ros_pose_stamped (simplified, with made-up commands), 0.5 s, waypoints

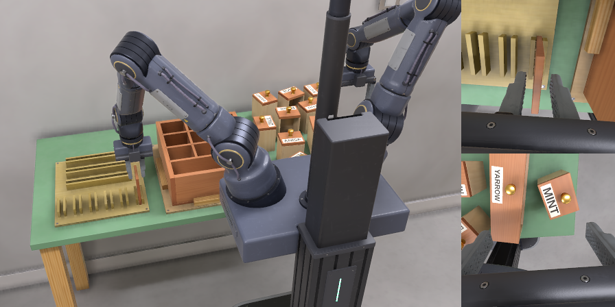R 320 -256 245, 0 0 -100, 1 -100 0, 110. L 310 452 99, 0 0 -100, -1 -100 0, 28. Base. Camera -1039 509 1147, 78 -21 -59, -26 -97 0
right_pose: {position: {x: 0.3197, y: -0.2560, z: 0.2450}, orientation: {x: 1.000, y: 0.004, z: -0.001, w: 0.001}}
right_gripper: {position: 0.1100}
left_pose: {position: {x: 0.3099, y: 0.4517, z: 0.0987}, orientation: {x: 1.000, y: -0.007, z: -0.001, w: 0.001}}
left_gripper: {position: 0.0276}
base: {forward: 0.0000, left: 0.0000, turn_left: 0.000}

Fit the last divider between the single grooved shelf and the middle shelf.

right_pose: {position: {x: 0.3195, y: -0.2563, z: 0.2450}, orientation: {x: 1.000, y: 0.004, z: -0.001, w: 0.001}}
left_pose: {position: {x: 0.3100, y: 0.4518, z: 0.0878}, orientation: {x: 1.000, y: -0.006, z: -0.001, w: 0.000}}
left_gripper: {position: 0.0000}
base: {forward: 0.0001, left: 0.0000, turn_left: 0.000}
